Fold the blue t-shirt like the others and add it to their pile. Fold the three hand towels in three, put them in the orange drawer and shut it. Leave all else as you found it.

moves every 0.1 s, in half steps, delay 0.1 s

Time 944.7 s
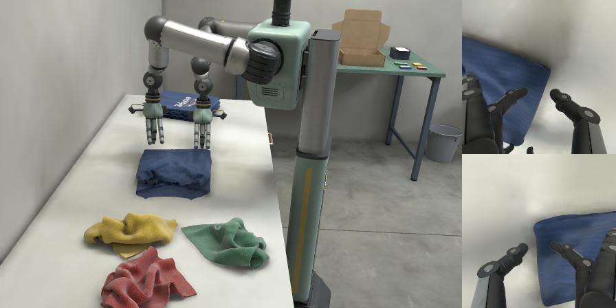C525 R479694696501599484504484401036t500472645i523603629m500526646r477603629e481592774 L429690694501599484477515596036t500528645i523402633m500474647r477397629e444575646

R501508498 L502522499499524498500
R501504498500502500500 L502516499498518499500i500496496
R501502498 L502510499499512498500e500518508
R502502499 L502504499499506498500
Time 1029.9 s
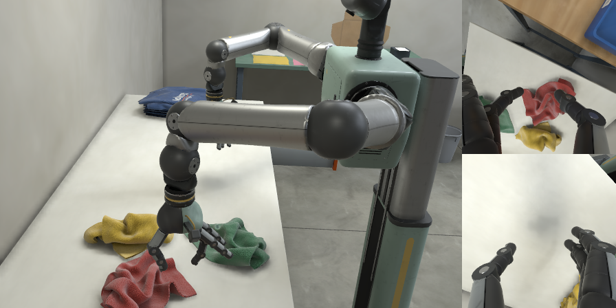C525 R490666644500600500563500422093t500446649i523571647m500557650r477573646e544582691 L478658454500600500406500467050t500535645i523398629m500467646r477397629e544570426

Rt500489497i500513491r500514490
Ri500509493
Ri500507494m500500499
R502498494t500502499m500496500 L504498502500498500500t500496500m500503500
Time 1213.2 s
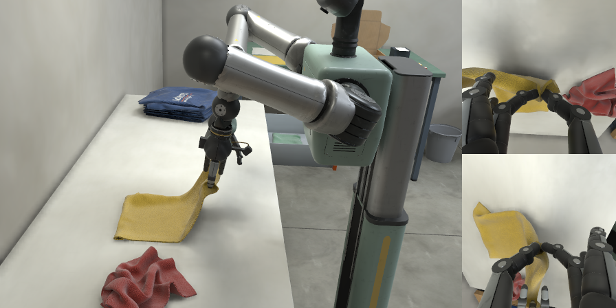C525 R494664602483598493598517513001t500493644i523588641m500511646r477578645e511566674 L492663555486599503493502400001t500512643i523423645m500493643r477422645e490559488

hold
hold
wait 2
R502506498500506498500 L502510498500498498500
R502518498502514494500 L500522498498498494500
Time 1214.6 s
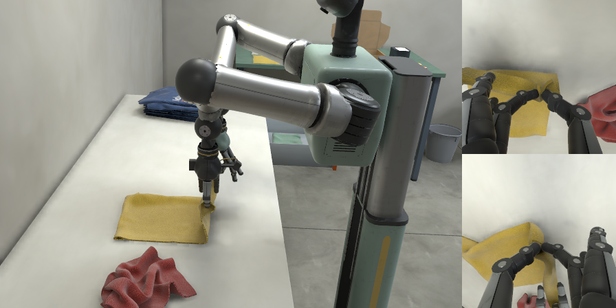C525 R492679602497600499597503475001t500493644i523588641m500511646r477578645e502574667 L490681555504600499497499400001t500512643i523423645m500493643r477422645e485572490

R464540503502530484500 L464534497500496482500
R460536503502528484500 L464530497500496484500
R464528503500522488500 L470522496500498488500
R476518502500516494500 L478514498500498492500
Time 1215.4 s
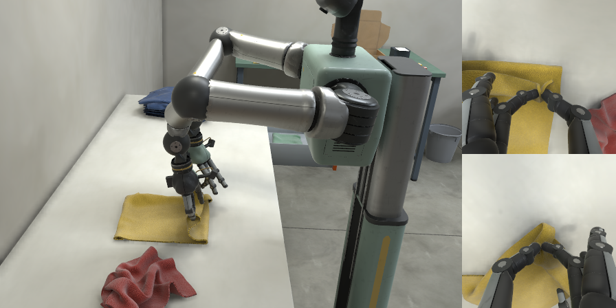C525 R481691603514599499584488447000t500493644i523588641m500511646r477578645e498583662 L479691554521598499500499400001t500512643i523423645m500493643r477422645e484581493

hold
hold
hold
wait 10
R502498500502506498500t500523486 L502498498m500529482
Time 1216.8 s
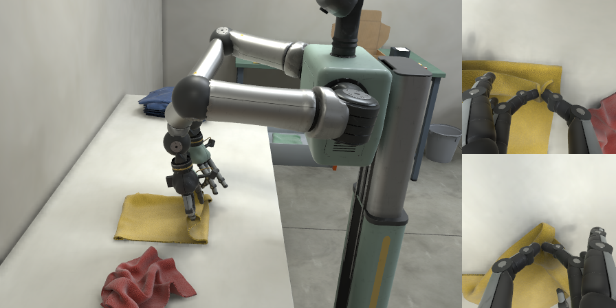C525 R481691603513599499584488447000t500493644i523588641m500511646r477578645e498583662 L479691554521598499500499400001t500512643i523423645m500493643r477422645e484581493

R500498502502510498500t500513492i500504497m500473485r500506497 L500498494500500498500t500487493i500493496m500519489r500494497
R500498504502510498500t500493499i500507495m500497497r500514492 L498498492500498498500t500503500i500483490m500498500r500486492
R500498504502510498500t500479501i500513490m500514500r500519489 L498498492t500515502i500483490m500482503r500481489
R500498502502512498500t500477501i500513490m500518501e498498496 L500498494500498498500t500517502i500487491m500479504r500485490
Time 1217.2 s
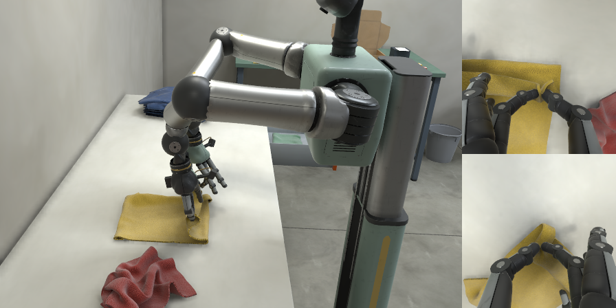C525 R481691604515599499580488442002t500491643i523590640m500511645r477586641e498583662 L479691553522598499501499400004t500514643i523413640m500492643r477414641e484581493

R500496502502512498500t500478502m500520502r500511492 L500498494t500517502i500488491m500480503r500489492
R500496504502510498500t500489501i500507494m500510501r500508494 L500498492500498498500t500508501i500491493m500491501r500492494e500496502
R498498504502510498500t500496500m500503500 L500496492t500503500i500494495
R500498504502510498500i500502498 L500498494500498498500i500498498m500501500
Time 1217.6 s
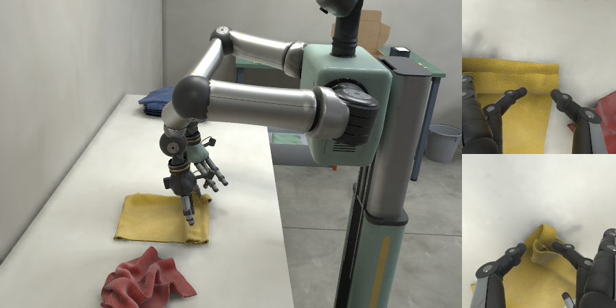C525 R480690605516599499575487435042t500470645i523601630m500529647r477600631e498583662 L478690552523597499502499400039t500529645i523399630m500472647r477399630e484581492

R500496502502512500500t500501500m500499500 L500498494i500499499
R496494502502510500500 L496494496498498500500
R492490500502510502500 L492488498498498502500
R488484500502514504500 L488482498500498504500
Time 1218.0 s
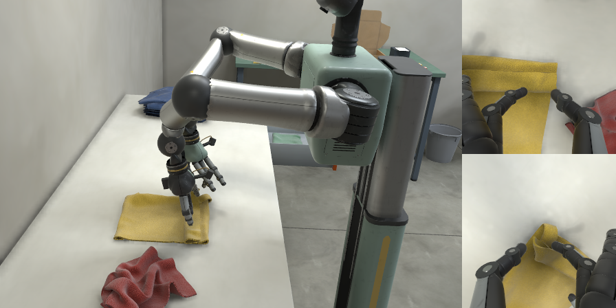C525 R479690605517599499569488429041t500470645i523602629m500528646r477602629e498583662 L477690551524597499503498400038t500529645i523397629m500473647r477397629e484580492

R482480500502518504500 L482478496500498506500
R476476500502522504500 L476476496500498506500
R472474500504526506500 L470474498500498508500
R468478501504528506500 L466476499500498508500
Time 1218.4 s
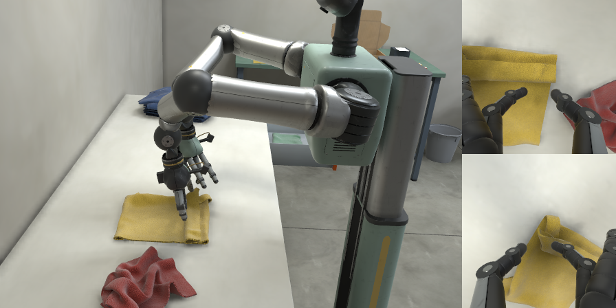C525 R474685606513599499556492418040t500470645i523603629m500528646r477602629e498581663 L471685551519598499505498400038t500529645i523397629m500473647r477397629e484577491

R466480501504530506500 L462480497500498508500
R464486499504532508500 L460488497500498510500
R464492499504532508500 L460496497500498512500
R464496501502532506500 L458500497500496512500
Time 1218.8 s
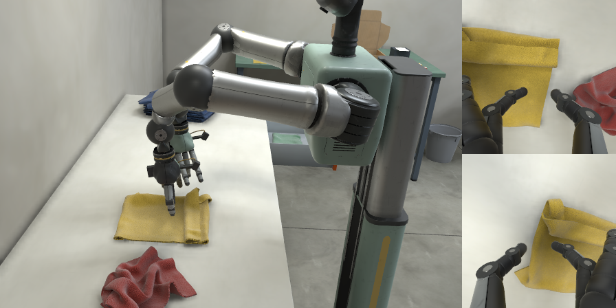C525 R466682606508600499539496408040t500470645i523603629m500528646r477602629e498580662 L463682551513599500507499400038t500529645i523397629m500473647r477397629e485575492

R464498499502532506500 L456502497500496512500e500498514
R466500499502532508500e494504490 L456504499500496512500
R466502499500532508500e494504490 L456506499500498512500
R464502499500532508500e492506486 L458508499500498512500
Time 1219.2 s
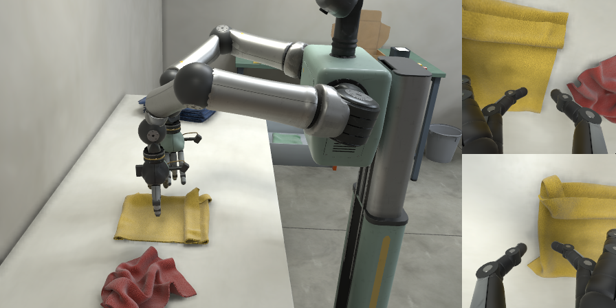C525 R458683606504600499516498401040t500470645i523603629m500528646r477603629e497581661 L453683551504600500510499401038t500529645i523397628m500473647r477397629e485575494

R460502499500532508500 L462510499500498512500i500501501
R456502499500536508500 L464512499500500510500
R452502497502538508500 L468514501500504508500i500503503
R448502497502540508500r500499501 L472518500498508506500
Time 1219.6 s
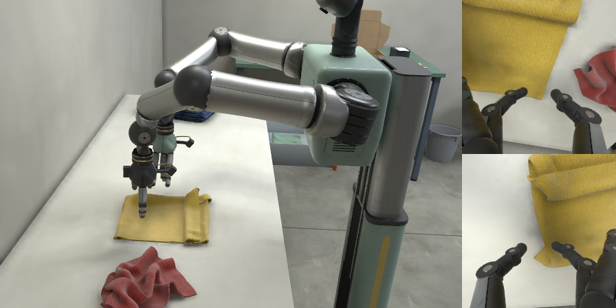C525 R451684606499600499495499400040t500470645i523603629m500528646r477604628e496583659 L441685551496600500516501401038t500529645i523394626m500473647r477397629e484577497

R442502499500542508500 L476522502498510504500i500505505
R436506499500546508500 L480526502i500507507
R430512499502550508500 L484528502498518502500i500509508
R446526493502542502500 L468524499i500503503
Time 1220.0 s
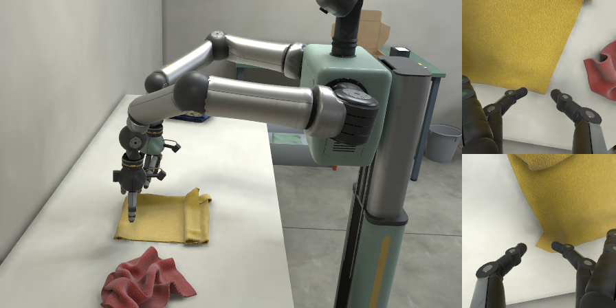C525 R439686605493600500472499404040t500470645i523603629m500528646r477602629e493585654 L434690551495600499517500401038t500529645i523397629m500473647r477397629e483581502

R452528491502534502500 L468524499500506504500i500499499
R458526493502528502500 L474522500
R464522495502522504500 L480518498e498534522
R474518494502516504500 L488514500500500502500i500498498e498532518
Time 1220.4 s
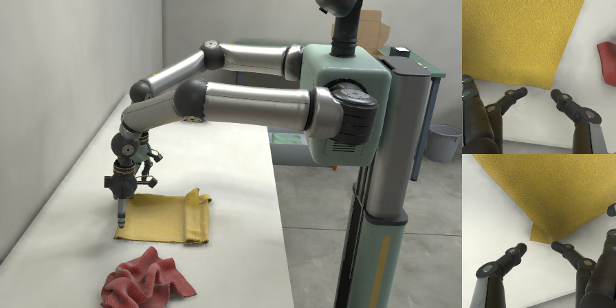C525 R428692604493600503450500413040t500470645i523603629m500528646r477602629e489591643 L427695551492600499514500401038t500529645i523399631m500473647r477397629e483587507

R484512496502512502500 L492508498
R492504498 L496504498
hold
hold
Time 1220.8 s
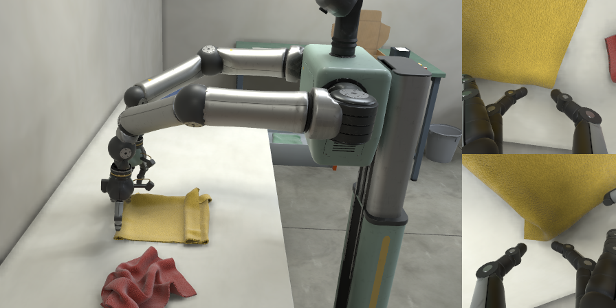C525 R424695604493600505444500417040t500470645i523603629m500528646r477602629e487594637 L425697551492600499514500401038t500529645i523399631m500473647r477397629e484591509

hold
R502502498498500500500t500502500m500498500 L504492498500504502500
R500510498498500498500t500505499i500498502m500493499r500498502 L504488496500508502500
R500516500t500501500i500499500m500498500r500500499 L506482494500512500500
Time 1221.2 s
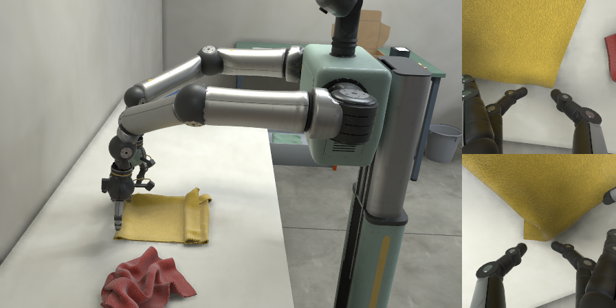C525 R424695604493600504444499417039t500471645i523603629m500527646r477602629e487595637 L425696551491600499512500401038t500529645i523399631m500473647r477397629e483590509

R502518498498500498500i500500499 L508478492498516498500
R502520498498500498500i500501499 L508474490498520500500
R502520498498500498500m500502500r500504497 L508470490500522500500
R502520500r500504496 L510470488500524500500
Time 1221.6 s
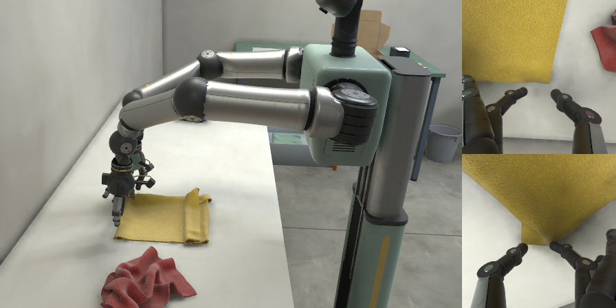C525 R424700603495600503444499417036t500472645i523603629m500525646r477599632e487598635 L426692550491600499499499400038t500529645i523399631m500473647r477397629e483586506

R504520500 L508472488498526500500
R504516500r500501499 L508478490500526500500
R502512500 L508480490500524500500
L508488492500514500500
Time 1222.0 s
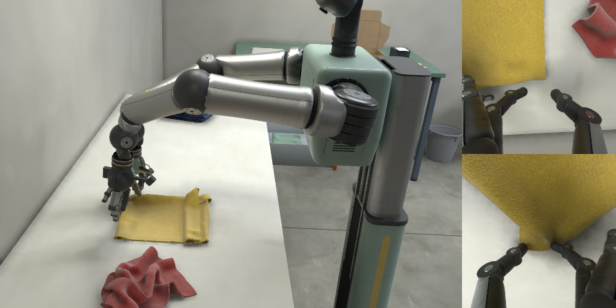C525 R424704604495600502444499417037t500472645i523603629m500526646r477603629e487601633 L427687548491600501480499402038t500529645i523399631m500473647r477397629e484580502

hold
R504504500m500501501
L500500500500500500500
Rt500502500m500500501 L502498500500502500500
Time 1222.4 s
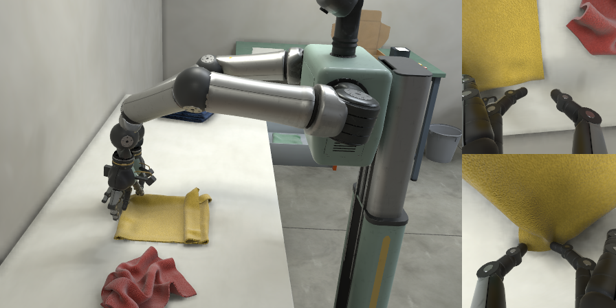C525 R424704603495600502444499417037t500472645i523603629m500526646r477603629e487601633 L427686547491600501476499403038t500529645i523399631m500473647r477397629e484578500

Rt500505500m500497501 L504492494502512502500
R504504498m500496501 L506484490502520504500
R502504498t500505500 L508482486502524504500
R502504498t500505500m500495500 L508482488502526502500
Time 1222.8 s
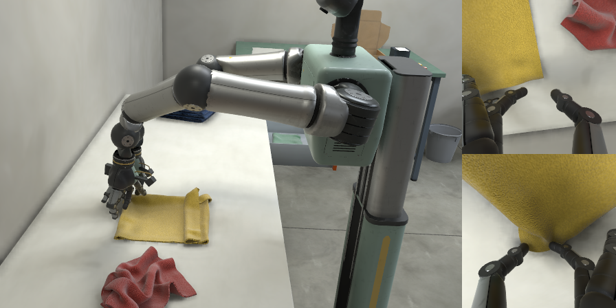C525 R423704603495600502444499417031t500475645i523603629m500523646r477603629e487601633 L428684546489599503466499406038t500529645i523399631m500473647r477397629e484577497

Rt500505500m500495500 L508484488502526502500e502500476
R504504500t500505500m500495500e498502484 L508484488502526502500e503508468
R504504500t500505500m500496500 L508486486502526502500e504500472
R504504498t500505500m500496500 L506488486502526504500
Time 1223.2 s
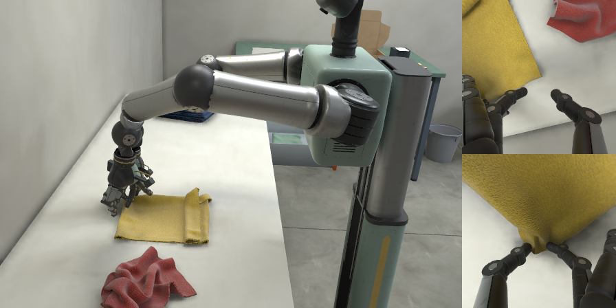C525 R423704603495600502444499417021t500480645i523603629m500518646r477603629e487601632 L429680543489599507448500415038t500529645i523399631m500473647r477397629e485575490

Rt500505500m500496500 L506490486502524504500
R504504500t500505500 L506492488502524502500
R504504500t500504500m500497501 L506494490502520502500
R502504498t500504500m500497501 L506494492502518502500
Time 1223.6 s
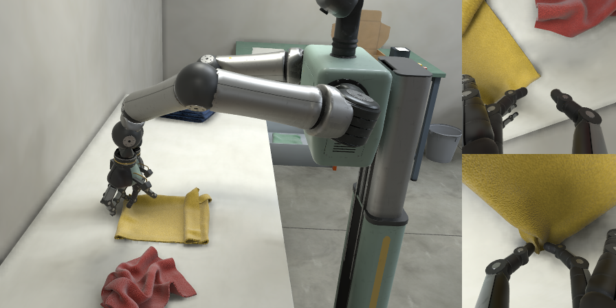C525 R423704602495600502444499417013t500485645i523603629m500515646r477603629e487601631 L430679540488599511433500426038t500529645i523399631m500473647r477397629e486572485

Rt500504500m500496501 L504496492500514502500
Rt500505500m500496500 L502498494500508500500
R504506500t500505500m500495500 L502500498500504500500
Rt500501500m500495500
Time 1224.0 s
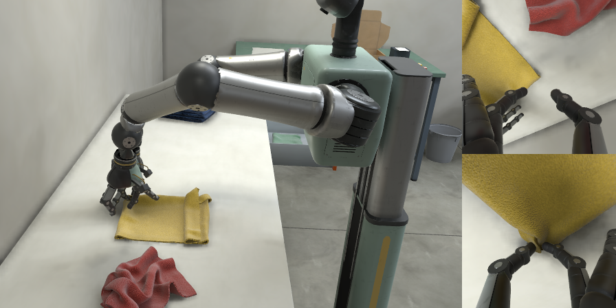C525 R423704602495600502444499417009t500486645i523603629m500512647r477603629e486601631 L430678539488599512427500432038t500529645i523399631m500473647r477397629e487571482

R504506500t500507497i500499501m500491497r500499501
Rt500518492i500495505m500476488r500495504
Rt500527485i500494505m500464477r500494505
Rt500528484i500494505m500463475r500494505
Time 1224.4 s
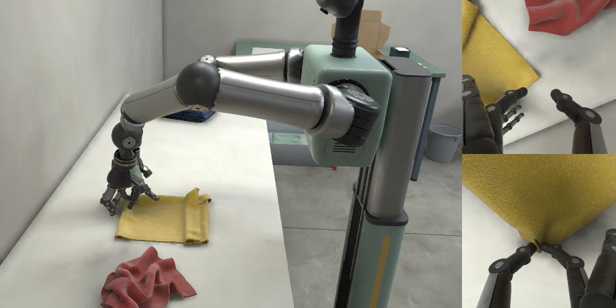C525 R422704602495600502444499417002t500489645i523601631m500509646r477600631e486601630 L430678539488599512427500432038t500529645i523399631m500473647r477397629e487571482

Ri500494505r500494505
Ri500494505m500465477r500494505
Ri500493505r500493505
Rt500525486r500493505
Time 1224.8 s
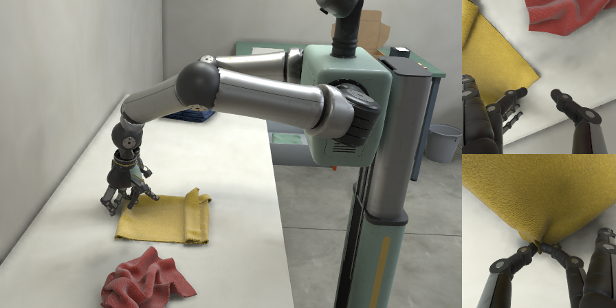C525 R422704602495600502444499417000t500490644i523593638m500508645r477593637e486601630 L430678539488599512427500432038t500529645i523399631m500473647r477397629e487571482

Rr500496503 L502498500
Ri500496502r500496502
R504502502i500495503r500499501
R504496502500498502500i500495503
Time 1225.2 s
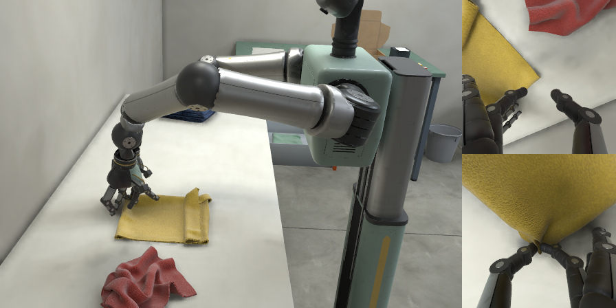C525 R423704602495600502444499417000t500490644i523587641m500508645r477587641e486601630 L430678539488599512427500432038t500529645i523399631m500473647r477397629e487571482

R502488504502494504500i500495503r500498501
R500476506502490506500r500499500
R498464508502488508500i500498501
R496456508502486510500r500498501
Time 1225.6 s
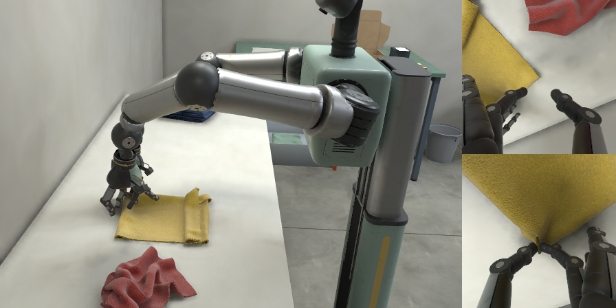C525 R422700603491600503449498414000t500490644i523582644m500508645r477586641e487597635 L430678539488599512427500432038t500529645i523399631m500473647r477397629e487571482

R494452508502484512500r500496502
R494452508502484512500i500499500r500495503
R492452510502484512500
R492456510502486512500i500499500r500497501
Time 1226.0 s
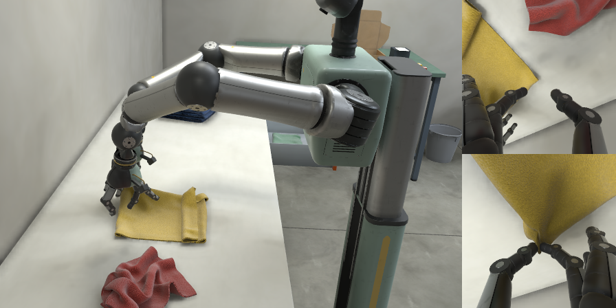C525 R420691604482598503459496409000t500490644i523581644m500508645r477582643e488592641 L430678539488599512427500432038t500529645i523399631m500473647r477397629e487571482

R492456510502486514500i500497501r500499500e508468524
R490456510502486516500r500499500
R490458510500486516500r500498501
R488460508500484514500r500497501
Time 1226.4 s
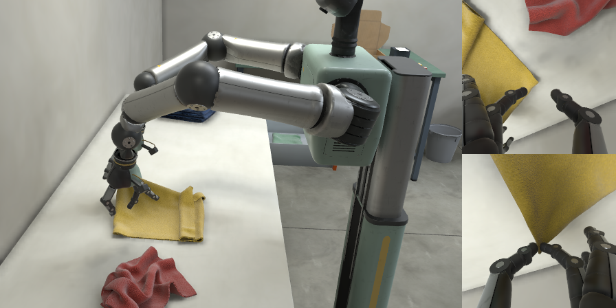C525 R417682606472596503469493405000t500490644i523579645m500508645r477580644e490585648 L430678539488599512427500432038t500529645i523399631m500473647r477397629e487571482

R486458510502484516500
R486460508502486516500
R486460508502486516500
R486464508502488514500
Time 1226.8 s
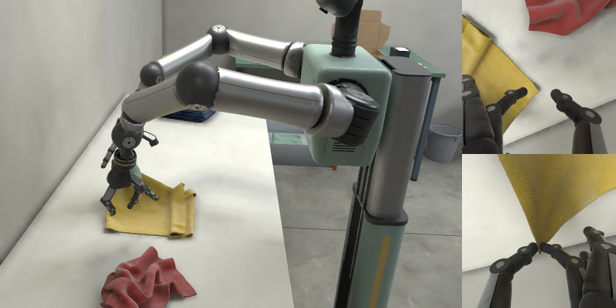C525 R413672609459591500483492402000t500490644i523578645m500508645r477577645e495580656 L430678539488599512427500432038t500529645i523399631m500473647r477397629e487571482

R488470508502490512500
R492478504500492508500
R494486502500494506500
R498490502
